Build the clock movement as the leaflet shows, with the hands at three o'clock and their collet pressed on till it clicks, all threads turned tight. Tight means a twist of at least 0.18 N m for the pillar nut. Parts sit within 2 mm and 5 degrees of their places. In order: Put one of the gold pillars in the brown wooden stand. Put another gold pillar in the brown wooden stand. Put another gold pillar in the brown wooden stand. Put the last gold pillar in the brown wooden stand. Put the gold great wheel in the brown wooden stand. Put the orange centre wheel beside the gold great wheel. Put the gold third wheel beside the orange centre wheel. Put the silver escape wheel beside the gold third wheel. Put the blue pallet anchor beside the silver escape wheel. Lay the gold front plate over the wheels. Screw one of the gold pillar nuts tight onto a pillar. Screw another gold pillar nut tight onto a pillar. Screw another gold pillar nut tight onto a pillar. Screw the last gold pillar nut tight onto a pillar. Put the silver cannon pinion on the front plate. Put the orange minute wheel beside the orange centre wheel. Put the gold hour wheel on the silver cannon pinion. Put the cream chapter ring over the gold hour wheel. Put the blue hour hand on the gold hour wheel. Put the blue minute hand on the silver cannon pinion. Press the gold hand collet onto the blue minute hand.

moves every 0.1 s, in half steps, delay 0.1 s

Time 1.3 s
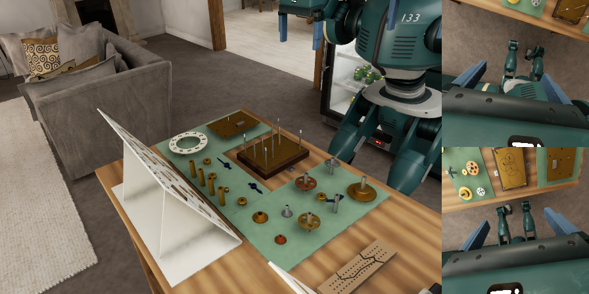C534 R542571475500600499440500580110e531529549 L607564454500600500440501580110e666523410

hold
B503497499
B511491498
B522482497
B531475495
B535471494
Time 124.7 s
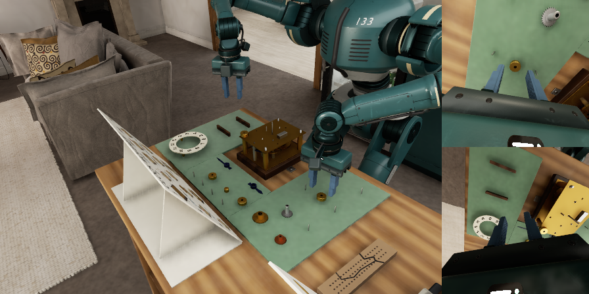C534 R492614493499600500595501469034e491548568 L547647410500600501429500570045e615565392

R487490553500412500500
R489492555500410500500
R489494555502412500500
R487496555502412500500e511516552
R487498553500410498500e514514550
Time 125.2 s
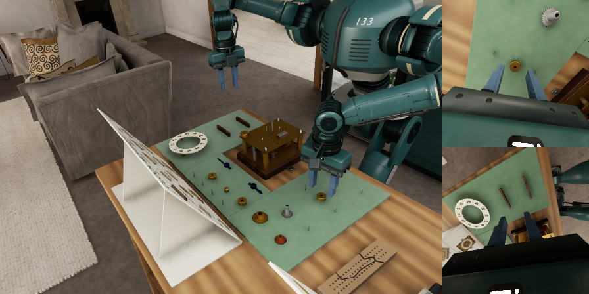C534 R489612508499600500588501547034e493553583 L546647410500600501429500570045e615565392

R489500553500412498500
R489506553500412500500
R490516547500416500500
R491522535500426500500
R495516520502452500500
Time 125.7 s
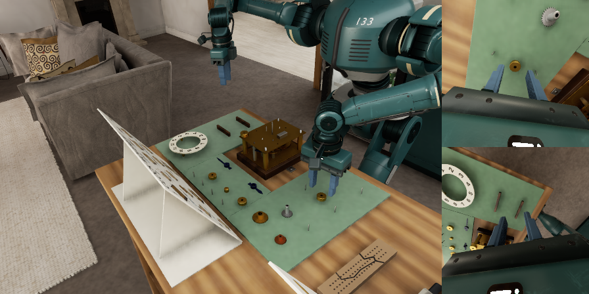C534 R486613521500600500529501596034e496559596 L546647410500600501429500570045e615565392

hold
R500500500
hold
hold
hold
L500514500
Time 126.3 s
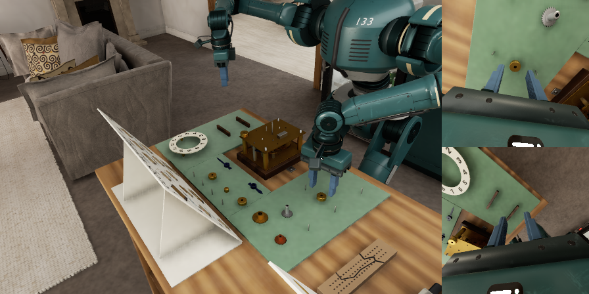C534 R485615524499600500508500600034e497561598 L546647410500600500429500570045e615565392

L500526500
L500532500
L500526500
L500520500
L502516500
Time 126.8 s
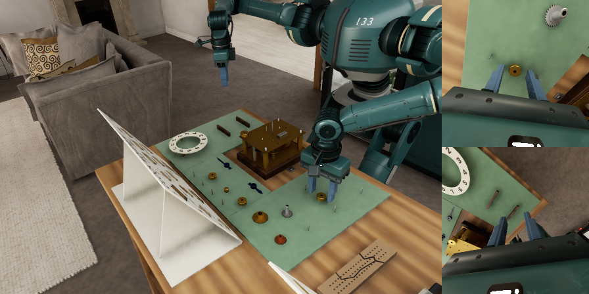C534 R485615524499600500509500600034e497561598 L546652410500600501429500571045e613568392

hold
hold
hold
L500500500500500500460
L500500500500500500460
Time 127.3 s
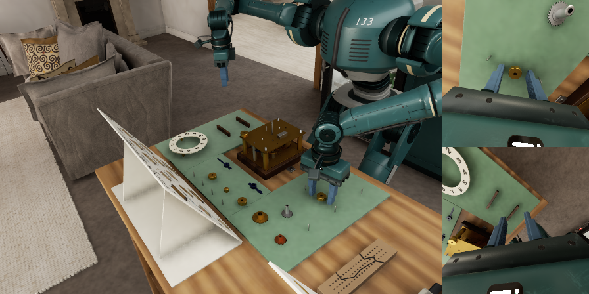C534 R485615524499600500509500600034e497561598 L547654410500600501429500571045e613569392

L500500500500500500462
hold
hold
hold
L500494500
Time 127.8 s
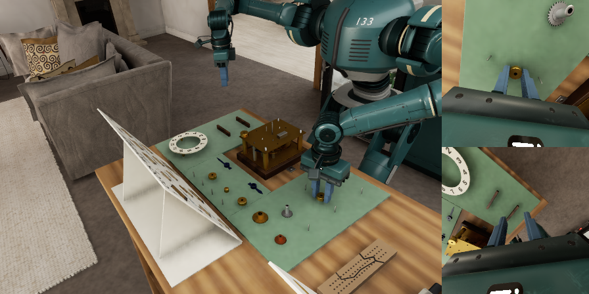C534 R485615524499600500509500600034e497561598 L547654410500600501429500571024e613569392

L500480500
L491464507500482500500
L477452519500450500500
L465448534500424500500e468468512
L458450541500416500500
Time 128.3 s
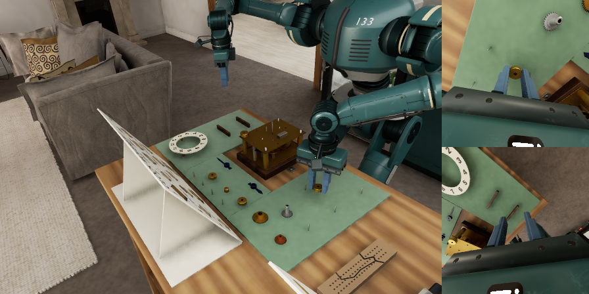C534 R485615524499600500509500600034e497561598 L545648412500600501419500558024e612566392

L454456544500414500500
L452462546500414500500
L450462546500414500500
L451466548500416500500e446474529
L451468548500414502500e448474532
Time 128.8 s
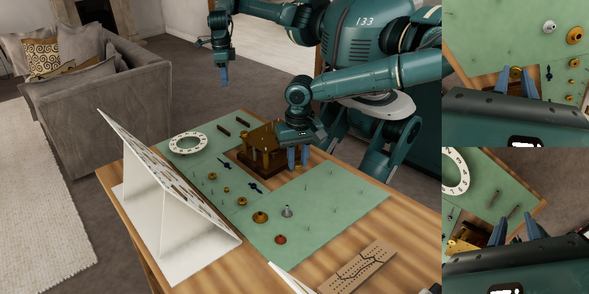C534 R485615524499600501509500600034e497561598 L532635425500600500403500477024e600559397

L449470550500414502500e447474535
L449472550502414500500e446476539
L447476550502414500500
L452484546500420502500
L458498541500428502500
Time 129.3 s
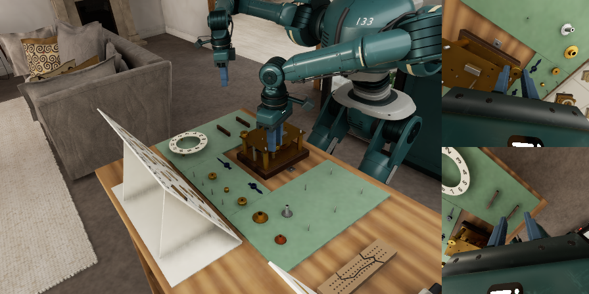C534 R485615524499600501509500600034e497561598 L518628438500600500447500415024e586553407

L472506527500450500500
L486506512500476500500
hold
hold
hold
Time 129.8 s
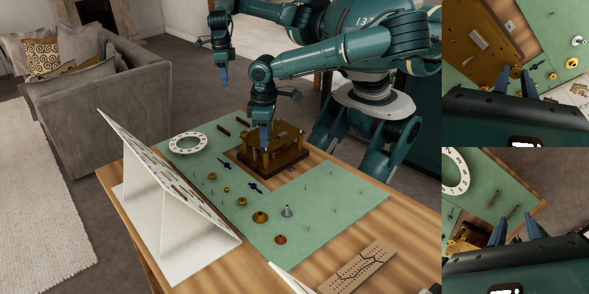C534 R485615524499600500509500600034e497561598 L513629443500600500474500404024e579552413

hold
L500504500
L502510500
L502520500
L500524500
L500518500
hold
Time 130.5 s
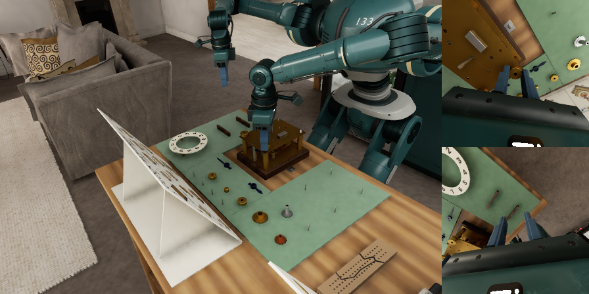C534 R485615524499600500509500600034e497561598 L514632443500600500474500404024e579554412

hold
L500504500500542498500
L500504500500586498500
L500504500500608500500
L500504500500608500500e501514494
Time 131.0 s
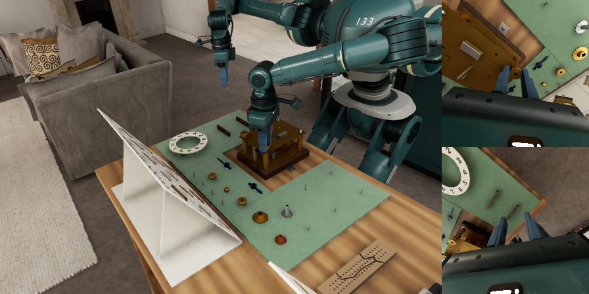C534 R485615524499600500509500600034e497561598 L514633443500600500447500415024e579556412

L500504500500610500500
L500504498500610500500
L500504498500610500500
L500504498500608500500
L500504498500610500500e501512496
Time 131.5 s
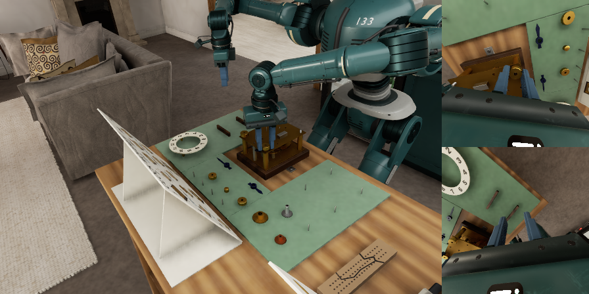C534 R485615524499600500509500600034e497561598 L514633443500600500401500487024e579560410

L500504498500610500500
L500504498500610500500
L498504498500610500500
L498504498500612500500
L498504498500610500500e500510498
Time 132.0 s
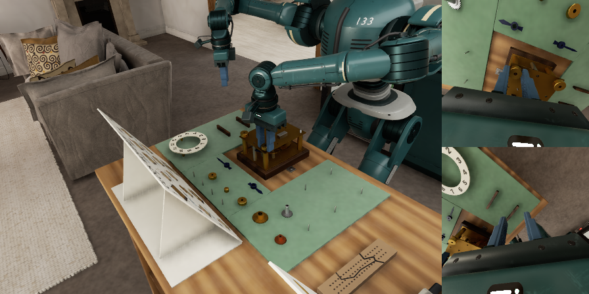C534 R485615524499600500509500600034e497561598 L514633443500600500442500581024e580563409

L498504498500610500500
L498504500500604502500
L498504500500566502500
L498504500500526500500
L498504500500506500500
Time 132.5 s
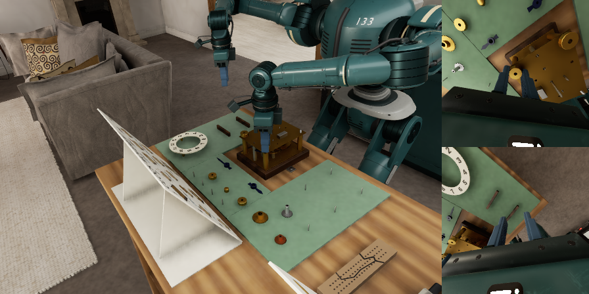C534 R485615524499600500509500600034e497561598 L514633443500600500524500597024e580565408

hold
hold
L498504500500500500510
hold
hold
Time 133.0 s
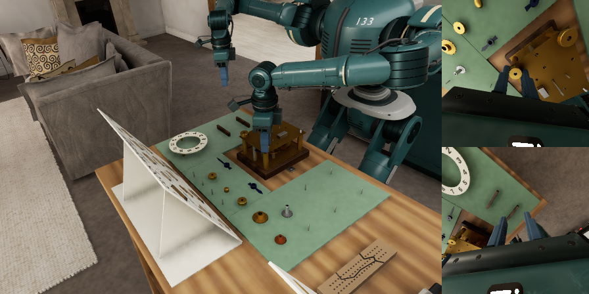C534 R485615524499600500509500600034e497561598 L514633443500600500527500596028e580566408

hold
L500500500500492500500
L500500500500454500500
L500500500500414500500e498488504
L500500500500392500500
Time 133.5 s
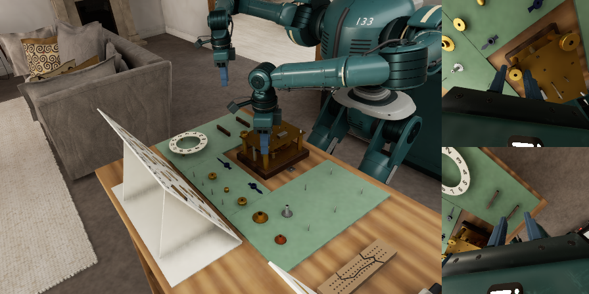C534 R485615524499600500509500600034e497561598 L513634443500600500513500599034e580566408

L500500500500386500500
L500500500500388500500
L500500500500388500500e497484506
L500500500500386500500
L500498500500388500500
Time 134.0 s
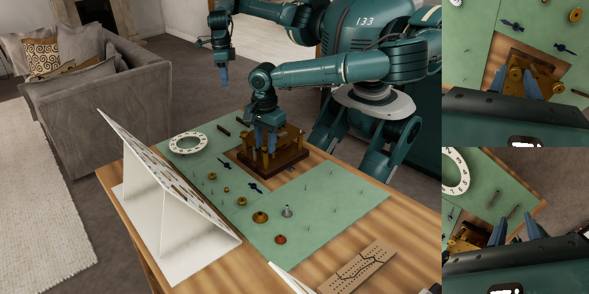C534 R485615524499600500509500600034e497561598 L514634442500600500424500564034e579562409

L500498500500386500500
L500500500500386500500e499484506
L500502500500386500500
L500500500500388500500
L500500500500386500500
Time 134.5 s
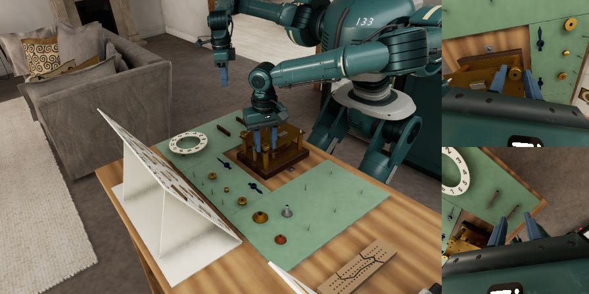C534 R485615524499600500509500600034e497561598 L513634442500600500405500468034e579559411

L500498500500386500500e499480508
L500500502500386500500
L500500502500386500500
L500500500500386500500
L500500498500386500500e499478510
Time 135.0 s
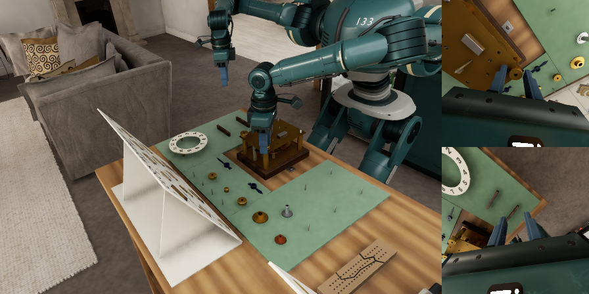C534 R485615524499600500509500600034e497561598 L514634443500600500468500405034e578555413

L500500500500386500500
L500500502500386500500
L500500502500386500500
L500498500500386500500e496474518
L500500500500388500500
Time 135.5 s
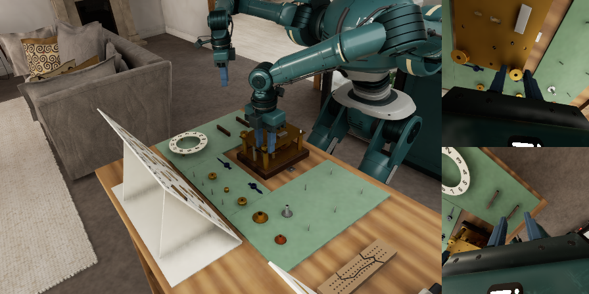C534 R485615524499600500509500600034e497561598 L514634443500600500573500431034e578550416

L500500500500388500500e498484512
L500500500500388500500e499494506
L500500500500386500500
L500500500500386500500
L500500500500394500500
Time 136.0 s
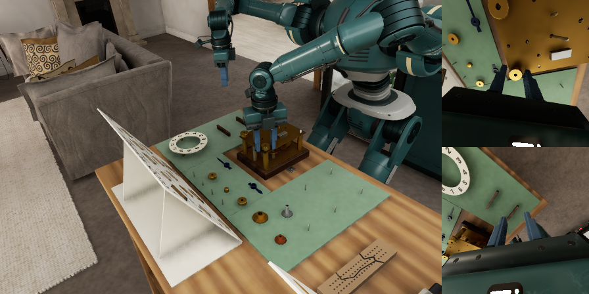C534 R485615524499600501509500600034e497561598 L514634442500600500596500527034e577545419

L500500500500432500500
L500500500500474500500
hold
hold
L500500500500500500466
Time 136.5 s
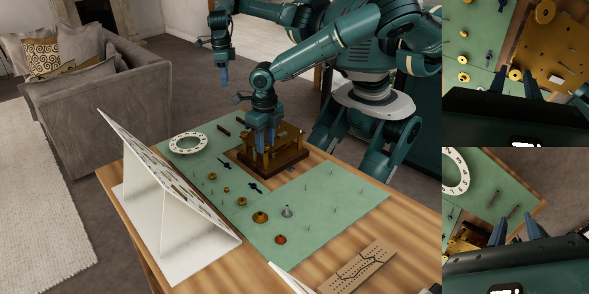C534 R485615524499600500509500600034e497561598 L514634443500600500571500570034e576542422

hold
hold
hold
L500500500500508500500
L500500500500546500500
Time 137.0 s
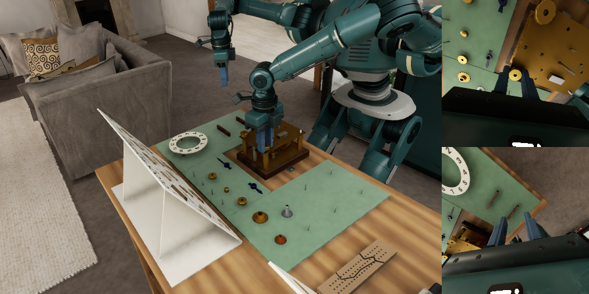C534 R485615524499600500509500600034e497561598 L513633443500600500571500570024e576542422

L500500500500586500500
L500500500500606500500
L500500500500610500500
L500500498500610500500
L500500498500614500500
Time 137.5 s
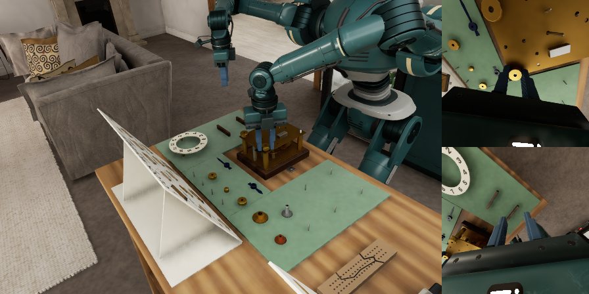C534 R485615524499600500509500600034e497561598 L514634443500600500600500508024e577547417

L498500498500612500500
L498500498500610500500
L498500498500612500500
L498500498500612502500e501514492
L498500500500612502500
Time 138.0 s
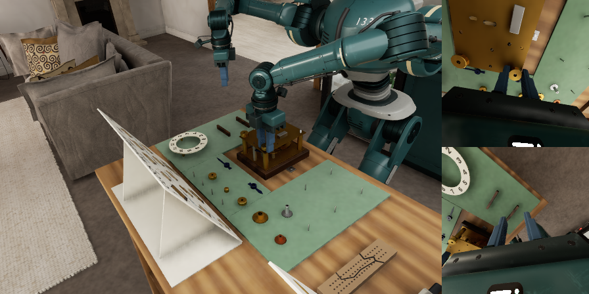C534 R485615524499600500509500600034e497561598 L514634443501600500550500414024e578553413

L498500500500612502500
L496500499500612502500
L496500499500610502500
L498502500500610502500
L498502502500612502500e501510496
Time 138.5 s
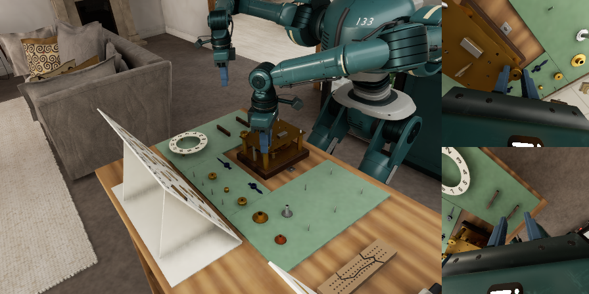C534 R485615524499600500509500600034e497561598 L514634442501600500454500411024e579558411

L498502502500612502500
L498502502500612500500
L498502502500612500500
L498502502500610500500
L500502502500612500500
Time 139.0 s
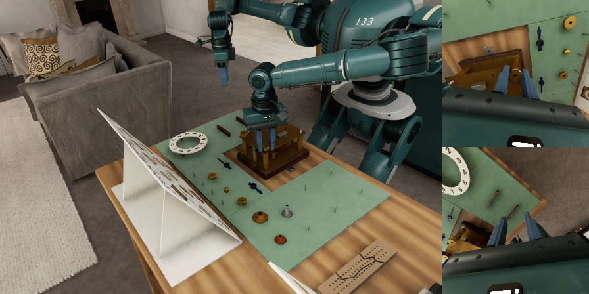C534 R485615524499600500509500600034e497561598 L514634442500600500400500491024e579561410

L500502502500612500500e500508498
L500502502500610500500
L500502502500612500500
L502502502500612500500
L502502500500612500500
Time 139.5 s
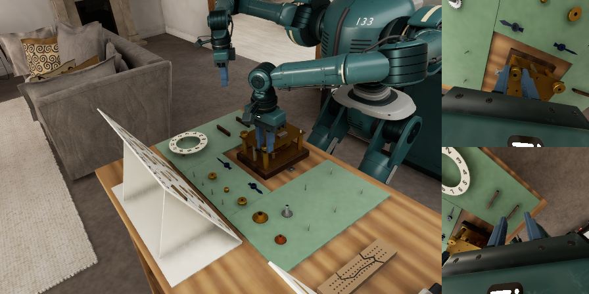C534 R485615524499600500509500600034e497561598 L513634442500600500440500580024e579564409

L502502500500612500500e500506498
L502502500500602500500
L502502500500566500500
L502502500500526500500
hold
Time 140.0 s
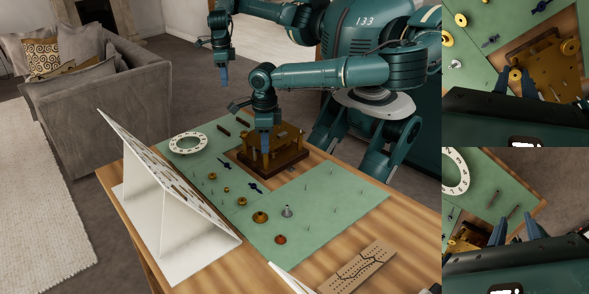C534 R485615524499600500509500600034e497561598 L513634443500600500513500599024e580566408

hold
L502502498500498500510
hold
hold
hold
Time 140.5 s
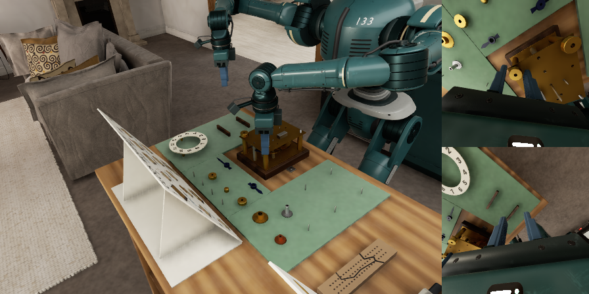C534 R485615524499600500509500600034e497561598 L514634443500600500516500599034e580566408

L500500500500492500500
L500498500500456500500
L500498500500414500500
L500500500500392500500
L500500500500388500500e495488505
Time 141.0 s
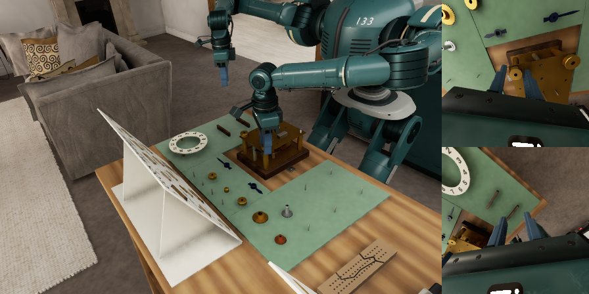C534 R485615524499600500509500600034e497561598 L514634442500600500475500597034e580566408

L500500500500390500500
L500500502500388500500
L500500502502388500500e499486504
L500500500502388500500
L500500500500390500500
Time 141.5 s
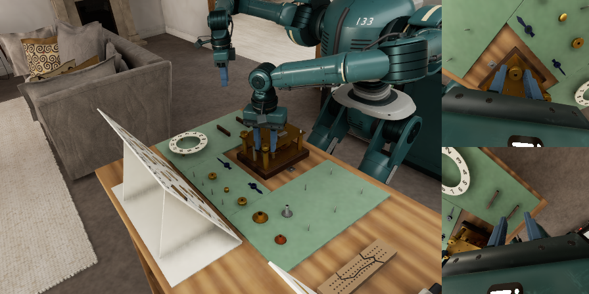C534 R485615524499600500509500600034e497561598 L514634443500600500408500540034e579563409

L500500500500390500500
L498500500500388500500
L500500500500388500500e499482506
L500500500500390500500
L500498500500390500500
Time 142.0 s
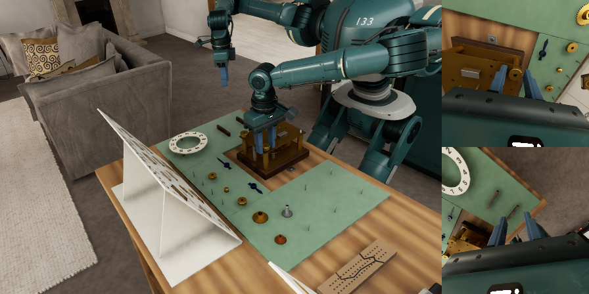C534 R485615524499600500509500600034e497561598 L514634443500600500417500444034e579560410

L500500500500390500500
L500500500500390500500
L500500500500388500500e497480510
L500500500500390500500
L500500500500388500500
